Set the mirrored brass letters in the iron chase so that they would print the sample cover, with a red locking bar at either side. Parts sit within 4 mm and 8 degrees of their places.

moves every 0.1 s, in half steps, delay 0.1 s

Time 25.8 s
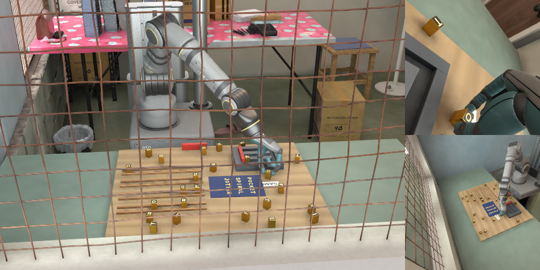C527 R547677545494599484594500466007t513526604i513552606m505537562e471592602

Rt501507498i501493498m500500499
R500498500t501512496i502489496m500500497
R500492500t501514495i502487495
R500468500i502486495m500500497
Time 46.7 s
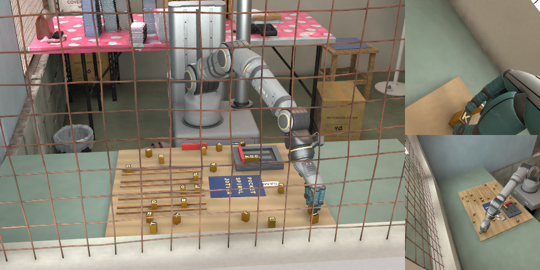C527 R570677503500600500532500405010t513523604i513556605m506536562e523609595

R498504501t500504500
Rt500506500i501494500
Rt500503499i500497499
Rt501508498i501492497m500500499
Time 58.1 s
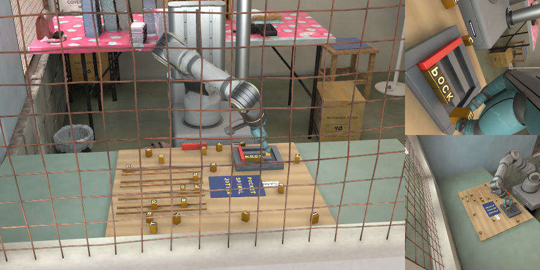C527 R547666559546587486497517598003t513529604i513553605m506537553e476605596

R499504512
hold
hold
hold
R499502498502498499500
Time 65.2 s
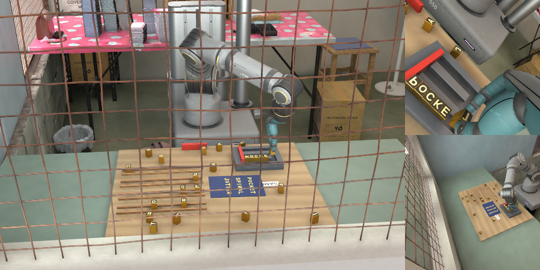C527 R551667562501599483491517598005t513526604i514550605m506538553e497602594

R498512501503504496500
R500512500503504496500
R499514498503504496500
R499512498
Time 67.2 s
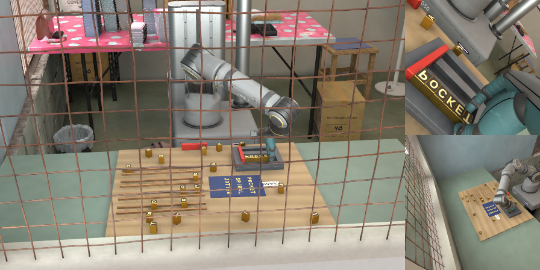C527 R550674562502600502494498600009t513524604i514553605m506538553e498611587

Ri499502500m500499503
R500488500m500500505
R500468500m500500505
R498452501i500501500m499500506
R498444501
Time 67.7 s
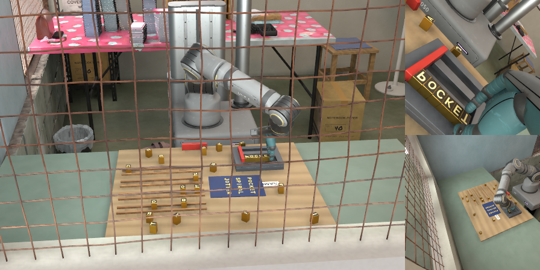C527 R550672562502600502494498600010t513523604i513555605m506537557e498610588

R498452501m500499503
Rm500500502
hold
hold
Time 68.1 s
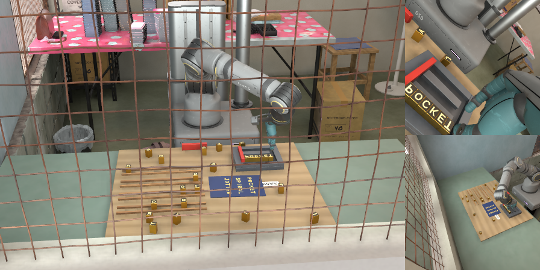C527 R550664562502600502494499600010t513523604i513556605m505536562e498608590

hold
B500502500
B500509500
B500520500
B500531500
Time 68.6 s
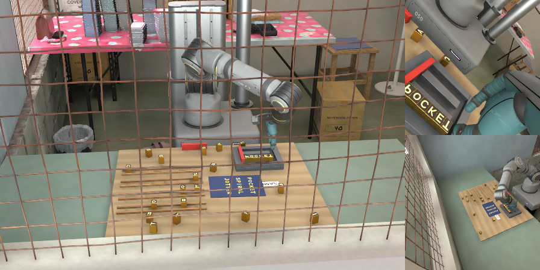C527 R551664562503600502494498600010t513523604i513556605m505537562e499608590

B500541500
B500549500
B500556500
B500562500
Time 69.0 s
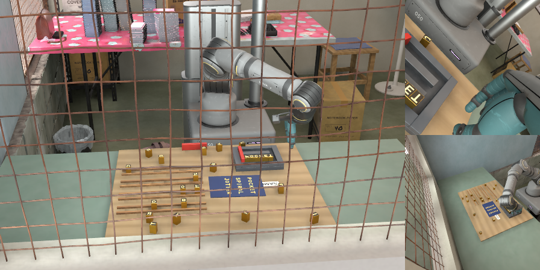C527 R566664564502600502494498600010t513523604i513556605m505537562e515608591

B500567500
B500570499
B501571499
B501570500
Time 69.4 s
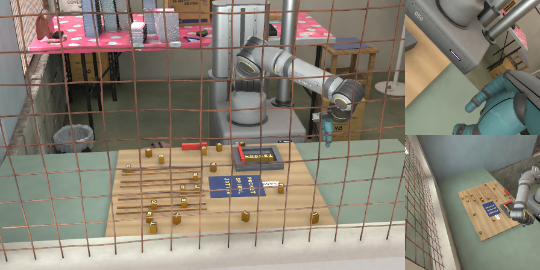C527 R594664566502600502494498600010t513523604i513556605m505537562e542608594

B500568500
R497498499 B500564500
B500559500
B500551500
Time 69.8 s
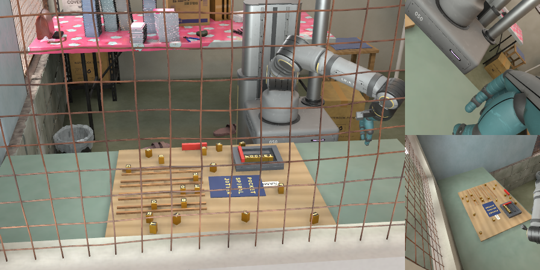C527 R622664569502600502494498600010t513523604i513556605m505537562e570608596

B500543500
B500534500
B500524500
B500513500
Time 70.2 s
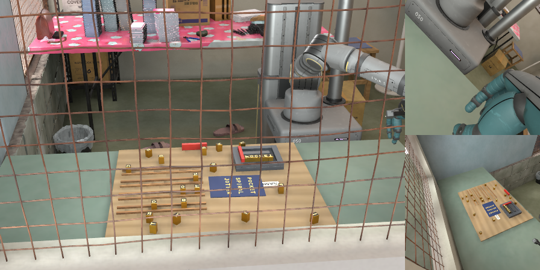C527 R641664570502600502494498600010t513523604i513556605m505537562e589608598

hold
hold
hold
hold
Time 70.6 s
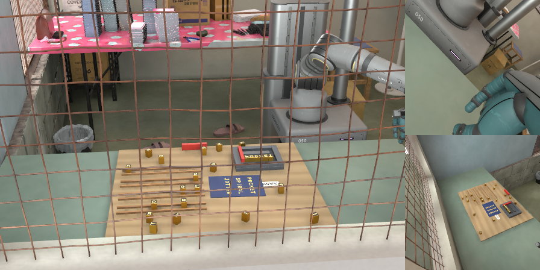C527 R644664571502600502494498600010t513523604i513556605m505537562e592608599

R473500501500516500500t500498500i500502500
R440502503500536500500
R394504502500562500500
R364506505500580500500
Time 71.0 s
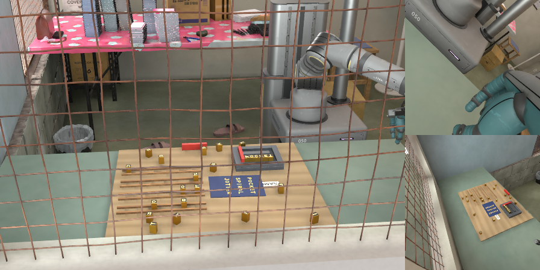C527 R640664571502600501503499600012t513522604i513557605m505537562e588606600

R346506505502590499500
R341506508501594497500
R343504507502594499500
R342502506500596500500
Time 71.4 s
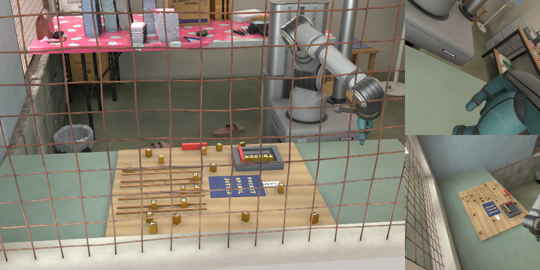C527 R615665572504600500552498586013t513521604i513557605m505537562e570596615

R342500506502596499500
R340498507500596500500
R340498507502594499500
R342500506503594501500
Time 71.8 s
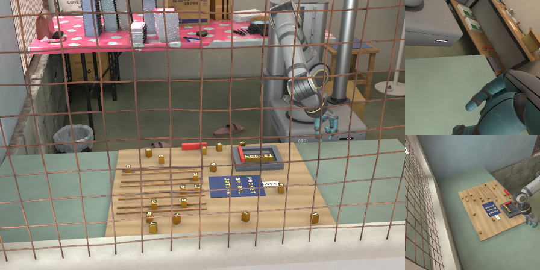C527 R587665573504600498591497542013t513521604i513557605m505537562e564589632

R344500505502594499500
R344500505501594502500
R343500507500594500500
R343500507503594501500
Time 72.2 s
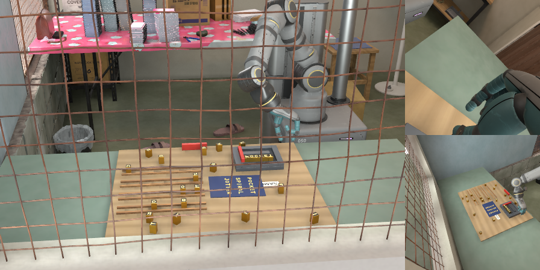C527 R560665573503600497599497486013t513521604i513557605m505537562e561588641

R343500507502594499500
R344500505503594501500
R344500505500596500500
R344500505501596502500
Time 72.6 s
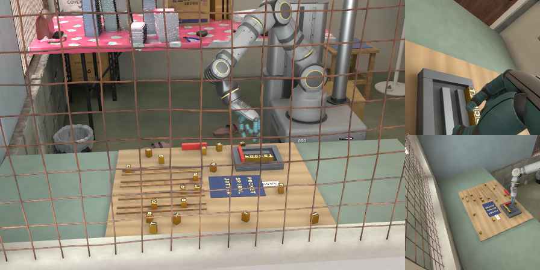C527 R532665575502600497575497434013t513521604i513557605m505537562e557589645

R344500505503596501500
R344498502503594501500
R344500502503594501500
R344500502501594502500
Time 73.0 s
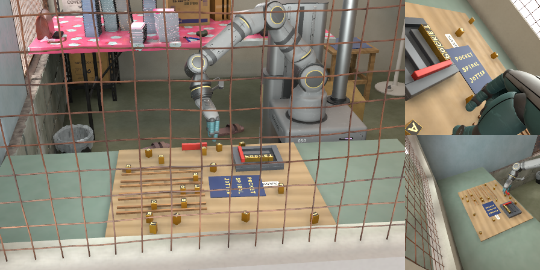C527 R504665576501600498525498403013t513521604i513557605m505537562e553593645

R344500502501596502500
R349502502501594502500
R364512500503584501500
R385524498503570501500
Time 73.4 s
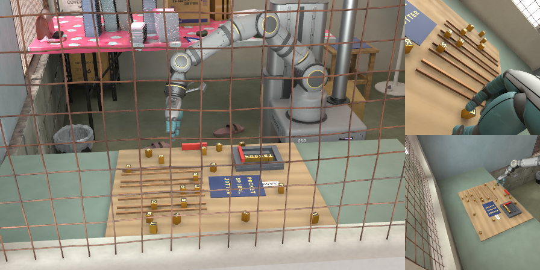C527 R476665577501600499468499405013t513521604i513557605m505537562e547598640

R417538497501552502500
R444542496502536504500
R472532495
R488516495501508502500
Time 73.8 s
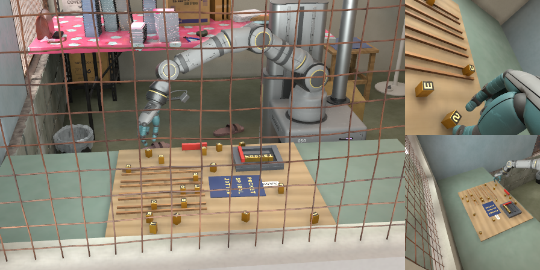C527 R459671578501600500436500423013t513521604i513557605m505537562e542607633

R500504496
hold
hold
hold
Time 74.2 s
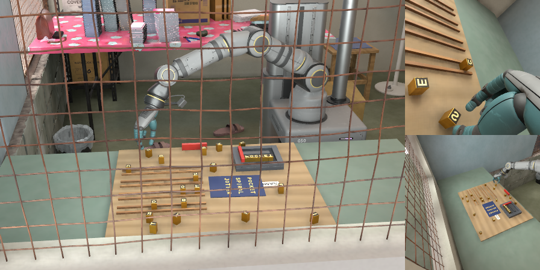C527 R457673577500600500434500425013t513521604i513557605m505537562e541609632

hold
hold
R502498499
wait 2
R508514494
R510526490500502500500i500499500
R510526490t500505499i500495499m500500499
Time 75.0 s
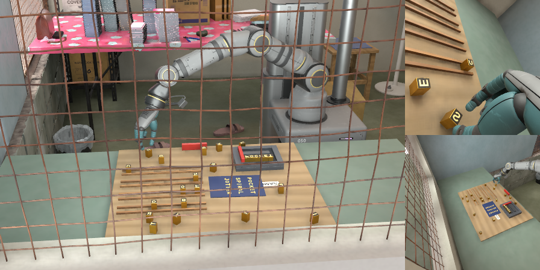C527 R458674577500600500434500425013t513521604i513557605m505537562e542609632

R506516494t500502500i500498500m500499500
Rt500504500i500496500m500500501
R502504499i500496500m500500501
Rt500503500i500495500
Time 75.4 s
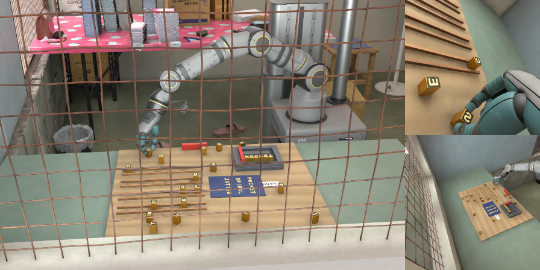C527 R459677576500600500433500426008t513524604i513554605m505536563e542609631

Rt500503500i500495500
Rt500501500i500498500
Rt500506498i501494497m500500498
R502498499t501511496i502489495m500500497
R502490499t501513496i502488495
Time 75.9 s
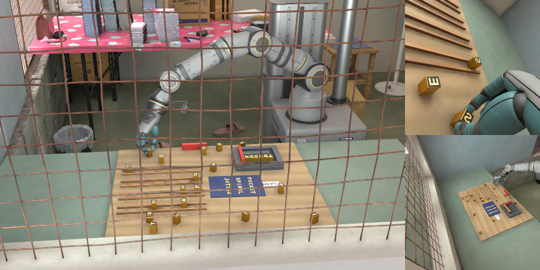C527 R459677576500600500433500426005t513526604i513550605m505537562e542609631

R502468499i502489496m500500497
R505446497500498500500m500500497
R528436496498492501500
R556442495496482500500m500500497
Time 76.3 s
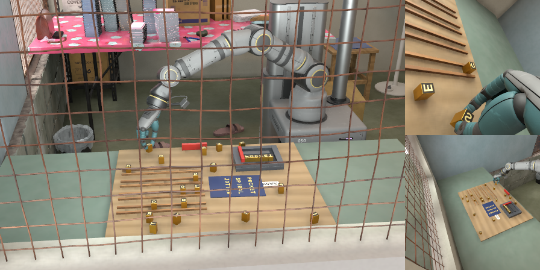C527 R459671576500600500434500425004t513526604i513550605m505537558e543608631

R597462491493470499500
R629480487493458499500
R651494485491452500500m500500498
R657498484489450501500e555444559
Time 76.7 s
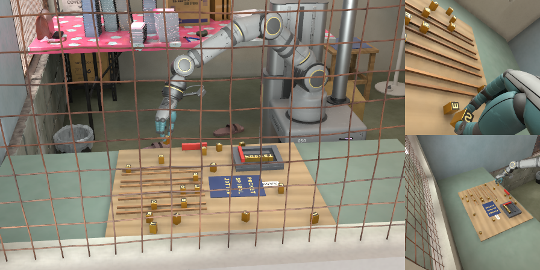C527 R476665574500600496449496414004t513526604i514550605m505537556e550597637

R657500484489450501500
R657500484490450503500m500501498
R659500483490450503500
R655500485490450503500
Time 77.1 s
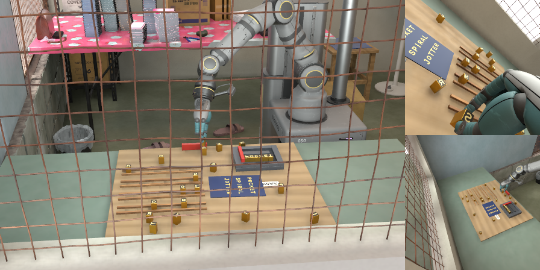C527 R504665571500599489477490403005t513526604i514550605m505537554e560588646

R640502486490456503500
R619504488492462502500
R586506490494472501500
R558508494496480500500
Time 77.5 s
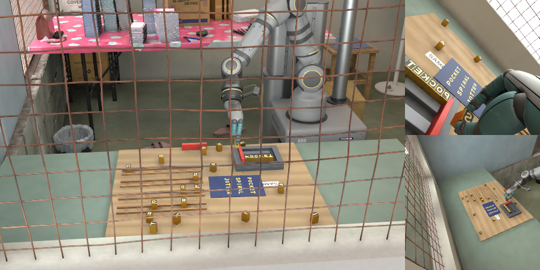C527 R528665569501599484502484401005t513526604i514550605m505538553e570583649

R529508496
R512504498
hold
hold
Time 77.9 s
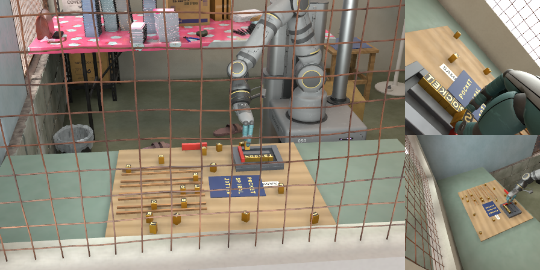C527 R533666568502598483508483402005t513526604i514550605m505538553e572582649

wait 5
R499502498
R499508498501502502500
R499512498501504502500
R501514497501506502500
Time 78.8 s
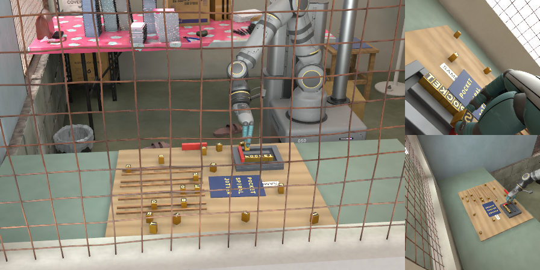C527 R533667568501599483508483402005t513526604i514550605m505538553e572582649

R501514497502508499500
R501514497
R502514499
R500512500t502512496
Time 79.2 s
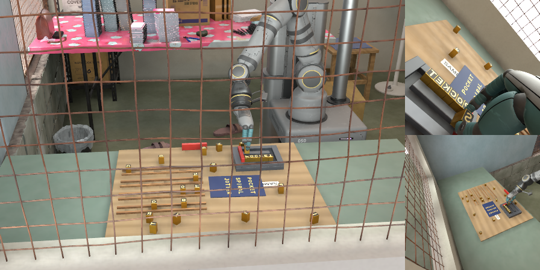C527 R533670568501599484504484401005t513526604i514550605m505538553e571582649

R501510502
R499508503501500502500
R500508504
R499506503503500501500
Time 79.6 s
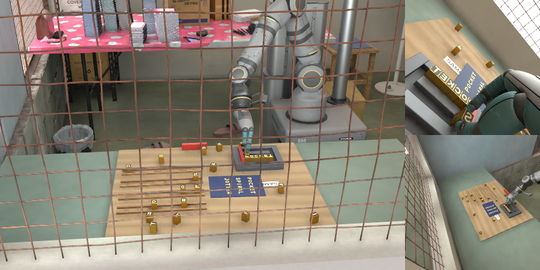C527 R533672569500599484504484401005t513527604i514550605m505538553e570583649

R499508498512500501500
R497508495519500501500
R495510491524500503500
R493510490524500503500t501510497i501490497
